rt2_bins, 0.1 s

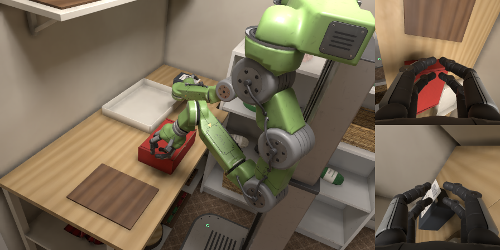R 490 -568 94, 1 -97 -24, -55 20 -81, 22, tips 18 -19 147, 18 19 146, -18 19 146, -18 -19 147. L 374 121 151, 50 0 -87, 86 14 50, 4, tips 19 10 147, 18 -10 147, -18 -10 147, -18 10 147. Base. Camera 43 831 854, 25 -77 -59, -91 -39 13

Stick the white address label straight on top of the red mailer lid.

0 128 121 127 128 128 128 211 128 128 128 128 128 128 128 128 128 128 128 128 128 128 128 128 128 128 247 128 128 128 128 128 128 128 128 128 128 128 128 128 128 128
